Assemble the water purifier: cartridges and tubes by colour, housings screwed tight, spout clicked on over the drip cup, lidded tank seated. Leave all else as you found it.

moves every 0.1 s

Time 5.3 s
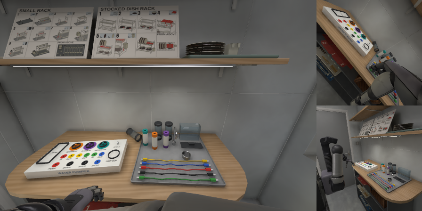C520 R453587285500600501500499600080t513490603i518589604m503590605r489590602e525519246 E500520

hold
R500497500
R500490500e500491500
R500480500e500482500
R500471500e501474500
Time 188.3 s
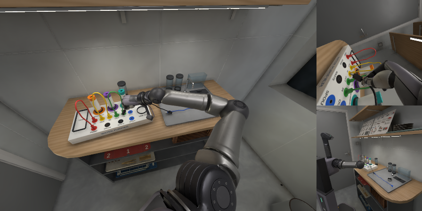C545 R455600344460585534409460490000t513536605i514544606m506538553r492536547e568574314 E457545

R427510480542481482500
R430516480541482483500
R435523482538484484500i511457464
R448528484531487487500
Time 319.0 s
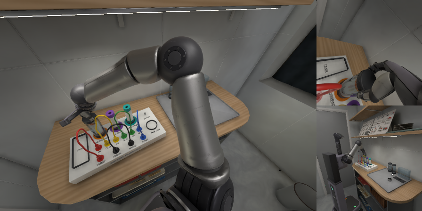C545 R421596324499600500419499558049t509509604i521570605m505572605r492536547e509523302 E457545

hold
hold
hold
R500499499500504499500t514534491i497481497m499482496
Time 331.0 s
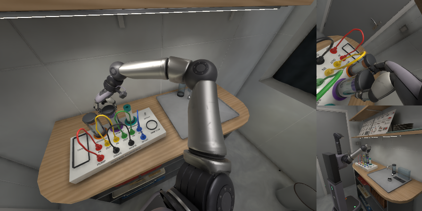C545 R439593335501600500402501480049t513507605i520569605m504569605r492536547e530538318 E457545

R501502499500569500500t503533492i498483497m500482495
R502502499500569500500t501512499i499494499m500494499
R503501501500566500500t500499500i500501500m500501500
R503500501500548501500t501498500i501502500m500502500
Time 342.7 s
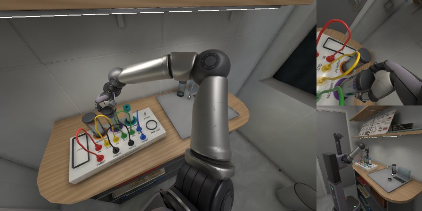C545 R439594335501600500403501523052t512507605i520571605m505573605r492536548e530528310 E457545

R503499501500560501500t501499500i500502500m500501500
R503499502501537501500t501497500i500503500m500502500
R503499502501503501500t501496500i500503500m500503500
R502500501500470500500t500494500i500505500m500504500r500499502
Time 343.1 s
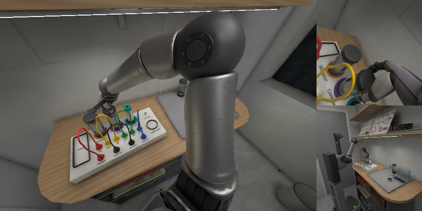C545 R440594336500600500425500566058t512505605i521575605m506576605r492536548e517514291 E457545

R501500500500447500500i499505500m500504500r500499504
R500500501500435500500i499502500m500501500r500498505
R501498502501431501500r500499505
R502498502501430501500
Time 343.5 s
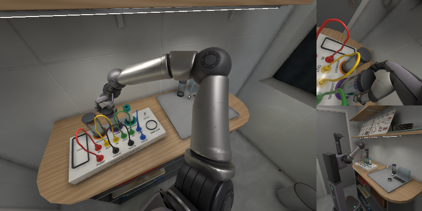C545 R439594334502600500401502510065t512501605i520579605m506579605r492534553e531533314 E457545

R502498501500429502500r500500502
R501498500500428502500
R500499499500428502500r500500501
R499499499500428501500
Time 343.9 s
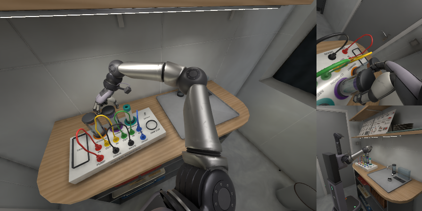C545 R440594335501600501422501437065t512500605i520578605m506579605r492534555e524548323 E457545

R500499498500428501500t500505500i500493500m500495500
R500499498500428500500
R500499498499440500500m500495500
Rt501500500i500499500m500499500
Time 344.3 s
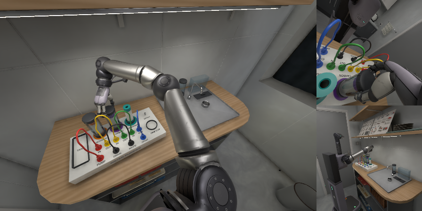C545 R440594335500600501488501401056t512505605i520572605m506574605r492534555e503553322 E457545

Rt501509500i500494500m500496500r500500499
Rt501523498i499488500m499490499r500500498
Rt502536493i499482498m499484497r500500497
Rt502530494i499485498m500486497
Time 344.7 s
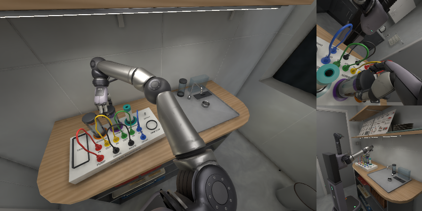C545 R440594335500600500503500400050t513508605i520570605m505572605r492534553e499554320 E457545

Rt502525496m500487498r500500498
Rt501519497i499489499m500491498r500500498
R500499498500504500500t501512499i500493500m500494500r500500498
R500499498501522500500t501509500i500495500m501496500r500500498
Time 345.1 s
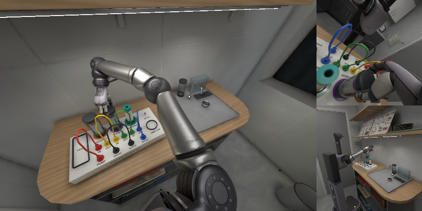C545 R440594335501600500501500400051t512507605i520570605m505572605r492534551e499554320 E457545

R500499498501544500500t501507500i500496500m501497500r500500498e547492512
R500499498500561500500t501505500i499497500m500498500r500501498
R501499499500569501500t501506500r500501499
R500500499499572501500t501509500i499495500m500495500r500501500
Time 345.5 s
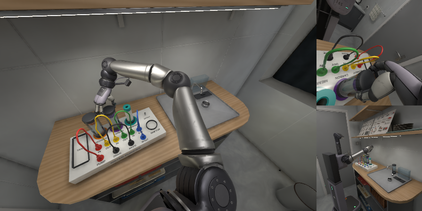C545 R440594335501600501442501418052t512507605i520571605m505573605r492535549e514551324 E457545

R500500499500573501500t502512499i499492499m500493499r500501499
R500500499499573501500t502514498i499490499m500491498
R500500499499573501500e535461476
R499500499500572501500t502511499i499492500m500493499
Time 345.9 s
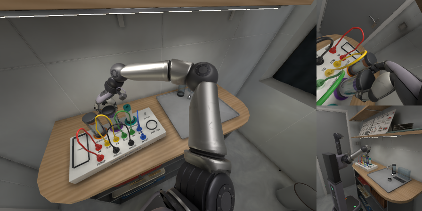C545 R440594335501600500401501485051t513508604i520571605m506573605r492536548e531542320 E457545

R499500499500572500500t501507500i499494500m500495500
R500500499500572500500t500503500i500498500m500499500
R502500501500569500500t500499500i500501500m500501500
R503499502501549501500t501498500i500503500m500502500
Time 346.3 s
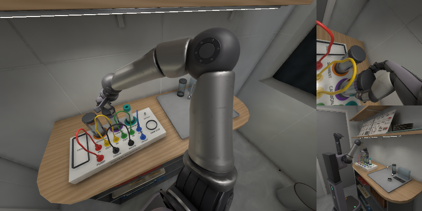C545 R439594334501600499418501557054t512507604i521572605m506575605r492536548e523520300 E457545

R503499503502522501500t501497500i500504500m500503500
R503500502501486500500t500495500i500504500m500503500
R502500501500457500500t500494500i499505500m500505500r500499503
R501500500500439500500t500496500i499503500m500502500r500499504
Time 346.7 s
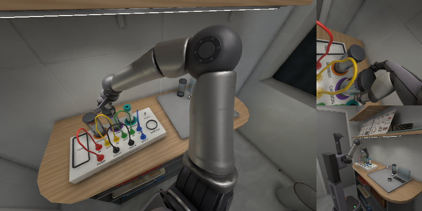C545 R439595334501600499411501546064t513502604i520578605m506579605r492535549e522518299 E457545

R501498502501432501500r500499505
R502497503501430501500r500499505
R501497502501429501500
R501498500500428502500
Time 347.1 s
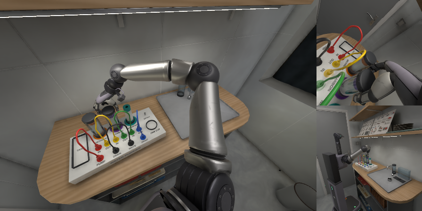C545 R440594335502600501404502472065t513501604i520578605m506579605r492534555e531541319 E457545

R500499499500428502500r500500501
R500499499500428502500
R500499498500428501500t500505500i500496500m499495500
R500499498500428501500i500495500
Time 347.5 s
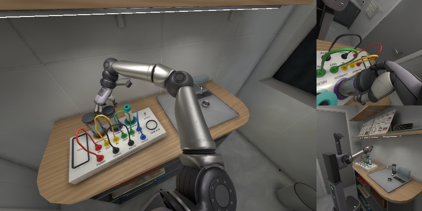C545 R440594335500600501453501412061t513503604i520576605m505576605r492534555e517551324 E457545

R500499498500432500500t500505500i500495500m500495500
R500499498500451500500t500504500i500498500m500498500
Rt501517499i499492500m500491499r500500499
Rt500505500i500497500m500498500r499500500
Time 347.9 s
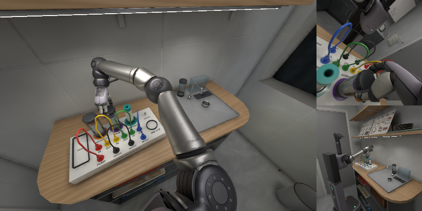C545 R440594335500600500503500400052t514507605i520571605m505572605r492534555e500554321 E457545

Rt500516499i500493500m500493500r500500498
Rt500525496i500489499m500489498r500500497
Rt500521498i500491500m500491499
R500499498500501500500t499517498i499493500m500492499r500500498
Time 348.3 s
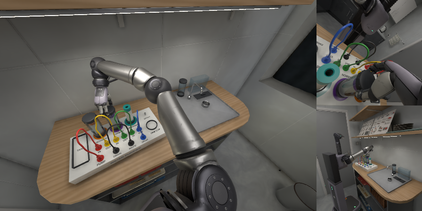C545 R440594335500600500503500400050t514508605i520570605m505571605r492534552e499554320 E457545

Rt499512499i499495500m500495499r500500498
Rt499509499i499497499m500496499r500500498
Rt499507500i500498500m501497500r500500498
Rt499506500m501498500r500501498
Rt499505500i500499500r500501499
Rt499506500i500498500r500501501
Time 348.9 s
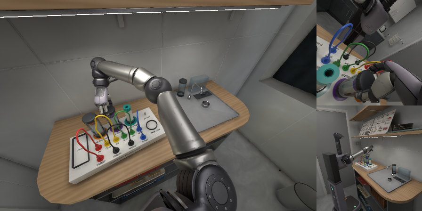C545 R440594335500600500502500400052t513506605i520571605m505572605r492535550e499554320 E457545

Rt500510500i499496500m500496500r500501500
Rt500512499m500495499r500501499
hold
Rt500511499r500501498
Rt500509500m500496500
Rt500507500i500497500m500497500
R499499497500511500500t500505500i500498500m500498500r500499501
R499499498500533499500t500506500m500497500r500499502e532497510
